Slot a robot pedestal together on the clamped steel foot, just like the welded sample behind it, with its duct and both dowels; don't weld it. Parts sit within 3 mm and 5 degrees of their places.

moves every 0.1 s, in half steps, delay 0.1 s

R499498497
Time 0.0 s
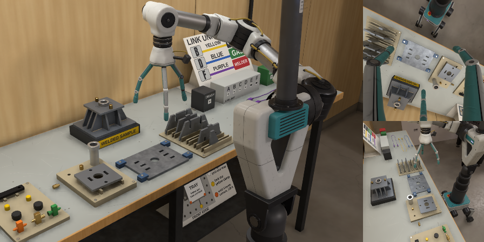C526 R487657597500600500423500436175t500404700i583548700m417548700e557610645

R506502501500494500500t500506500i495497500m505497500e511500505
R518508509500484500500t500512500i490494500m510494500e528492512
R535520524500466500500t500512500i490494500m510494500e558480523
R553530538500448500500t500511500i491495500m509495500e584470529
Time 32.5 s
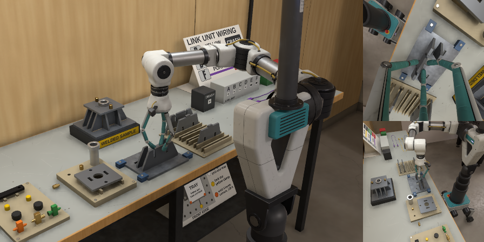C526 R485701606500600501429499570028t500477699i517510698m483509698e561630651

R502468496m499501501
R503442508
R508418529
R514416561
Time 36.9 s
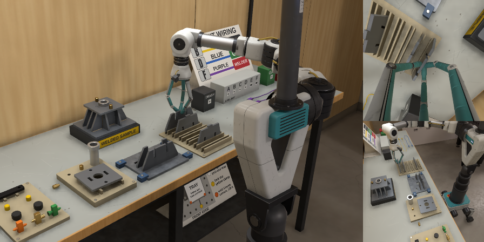C526 R503698677500600500429500571002t500489698i504504697m496504697e590630659

hold
Rt500524490m519480488
R500488496i476485487m524484486
hold
R499490497
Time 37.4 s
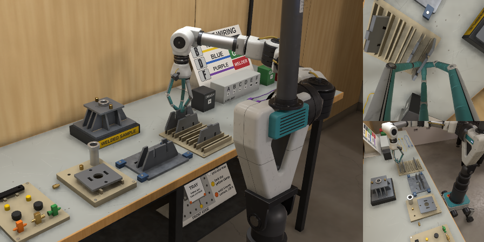C526 R503697677500600500429500571002t500489698i504504697m496504697e590630659

hold
R499490497
R500476496
R500454496
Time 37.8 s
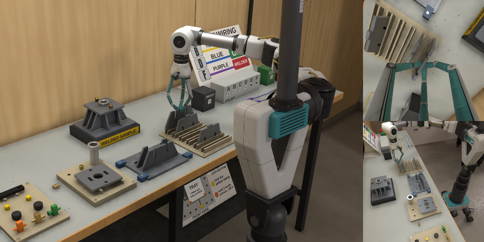C526 R503697677500600500429500571002t500489698i504505697m496504697e590629659

R499420493
R496392487
R483386458
R468396426e468448488
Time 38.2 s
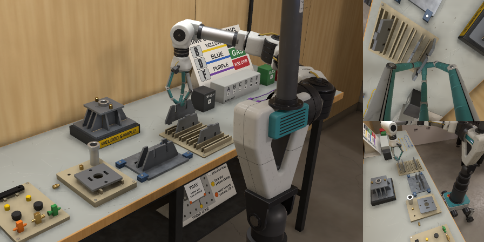C526 R502688676500600500429500571002t500489698i504505697m496505697e590626659

R454428396501500498500
R444454375
R440476367
R437488363
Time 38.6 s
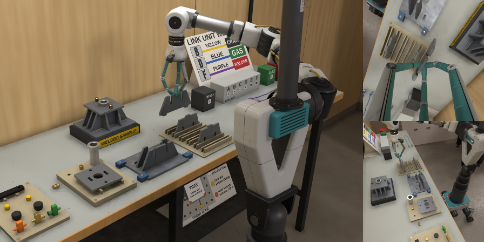C526 R495675661500600500429500571002t500489698i504505697m497505697e581618656

R438492361
R438494361
R438498361
R440506362
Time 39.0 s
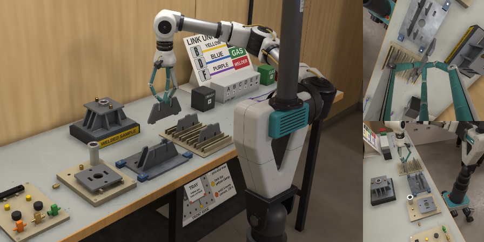C526 R485675640500600500429500571002t500489698i504505697m497505697e570618653

R442530370
R448556384500500500500
R463584414e451536482
R478600446
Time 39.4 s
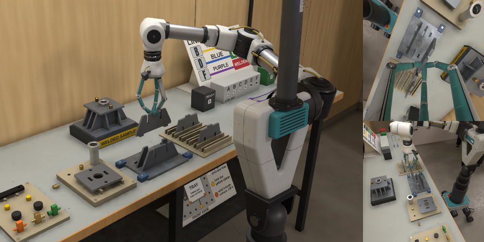C526 R477679623500600500429500571002t500489698i504505697m497505697e561619649

R491592473
R497572487
R501542494
R500518496500500500500
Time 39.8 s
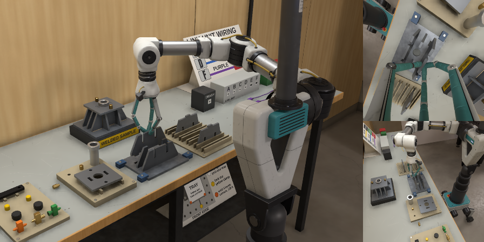C526 R474694617501600500429500571002t500489698i504505697m497505697e557626648

hold
R500496496
hold
hold
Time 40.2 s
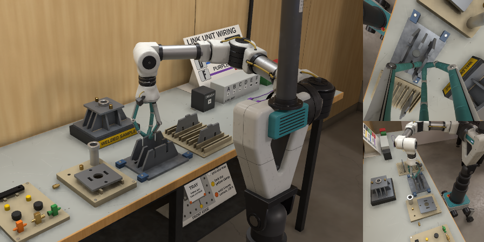C526 R474697617501600500429500571002t500489698i504505697m497505697e557627648

hold
R502500496
R502506496498500499500
R502512496
R502514496
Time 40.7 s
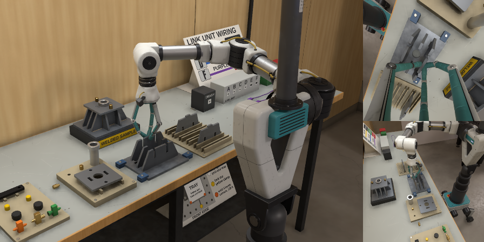C526 R474698616501600500429500571002t500489698i504505697m497505697e557628648

R500514496
R500512496
hold
hold
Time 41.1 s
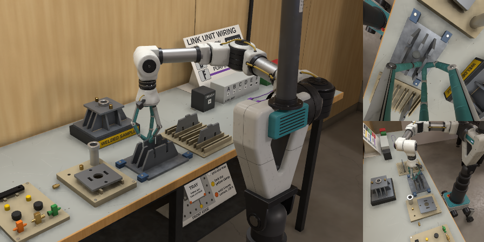C526 R474701616501600499429501571002t500489698i504505697m496505697e557629648

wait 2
R500498496t500512496i488492494m512492494
Rt500499500i500500501m500500501
Ri501500500m499500500
Rt500499500i501500500m499500500
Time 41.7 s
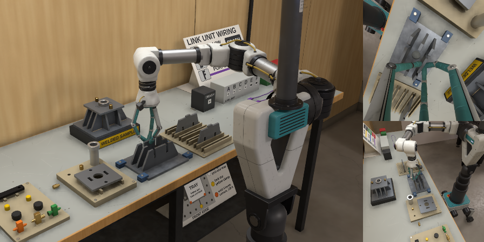C526 R474701616501600499429501571006t500488698i505506697m495506698e557630648

R501498498t500499499i501500499m499500499
Rt500498499i502501499m498501499
Rt500492501i510504501m490504501
Ri511504502m488505502
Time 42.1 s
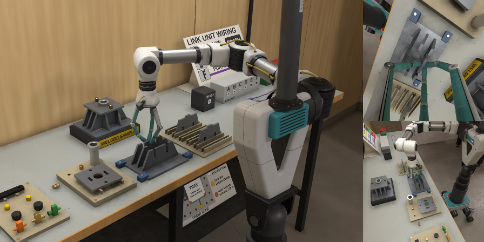C526 R474701616501600499429501571010t500485697i507507697m493507697e557630648

Rt500496501m491503502
R499488497i504501501
R499472497t500500501
R506446501
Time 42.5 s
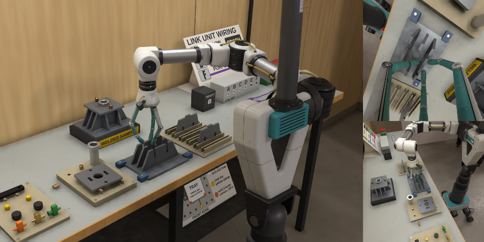C526 R475701616501600499429501571029t500479699i518510699m482511699e557630648

R519422507
R543416522
R572426539
R596450553
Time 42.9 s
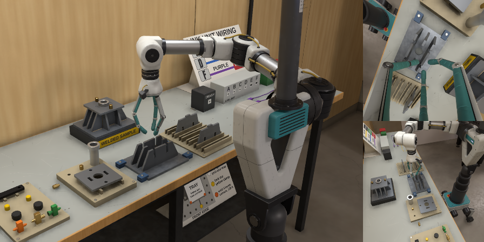C526 R480689619501600500429501571029t500479700i518510699m482511699e562624651

R611470560
R618486564
R620494565
R620498565e634504527
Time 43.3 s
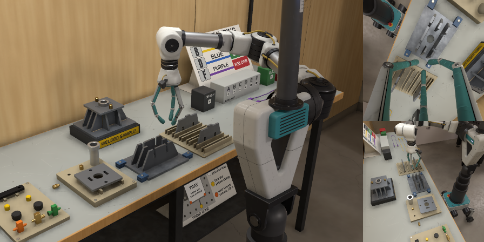C526 R497685629500600499429501571029t500479700i518510699m482511699e581624657

R621498563500500500500
R621500563
R621504563
R613514561
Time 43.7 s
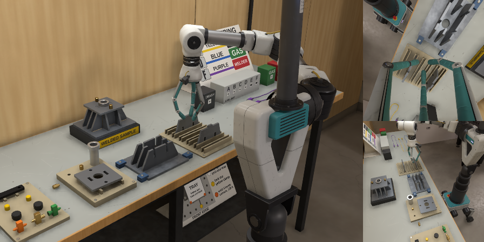C526 R516686640500600499429500571029t500479700i518510699m482511699e602625659

R602528556501500498500
R579538542
R550542525
R526534511
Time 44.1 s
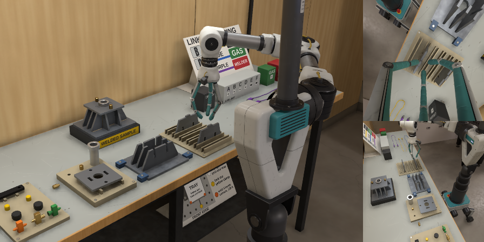C526 R529690647500600500429500571029t500479700i518510699m482511699e615627659

hold
hold
hold
hold
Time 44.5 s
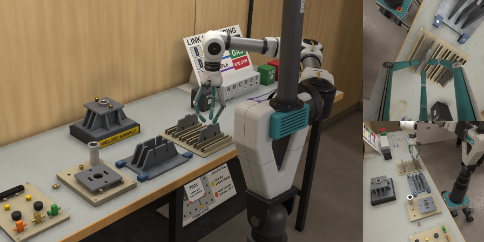C526 R531694648500600500429500571029t500479700i518510699m482511699e618630658

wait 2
R499504497502500501500
R498510499
R498516499
R498518499t500504500i499499501m501499501
R498522499t500509500i494497501m506496501
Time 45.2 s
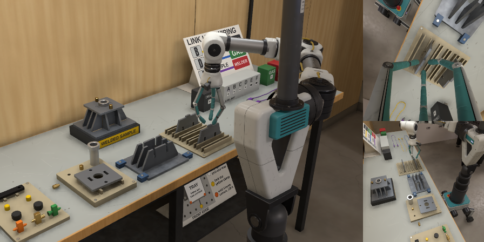C526 R531695648500600500429500571029t500479700i518510699m482511699e619630658

R499526497t500511499i490495500m510494500
R499522497t500506500i495497500m505497500
R499514497t500501500i495497500m505497500
Rt500506498i494496498m507495497
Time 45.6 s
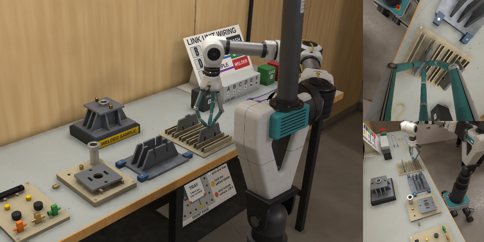C526 R531699649500600500429500571012t500488700i510507700m490507700e619632658

Rt500516494i484490492m517489492
Rt500523490i477485487m524485487
Rt500521491i483486491m517486491
Rm516485491
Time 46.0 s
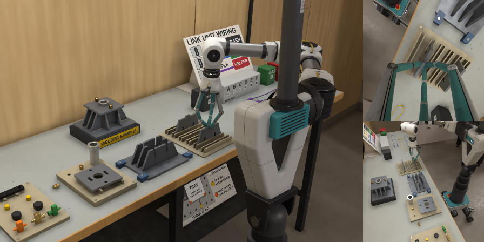C526 R531700649500600500429500571003t500490699i504506697m496506698e619632658

Rt500522491i482483490m519483489
R499490497t500523490i481482489m520481488e507492499
R499482497
R499474497t500522491m519481488
R500470496i482482489
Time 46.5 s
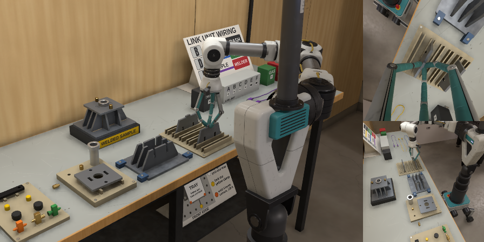C526 R531699649500600500429500571003t500490698i504505697m496505698e619631658

R500476496
hold
R499490497i483481489m518480488
R499490497
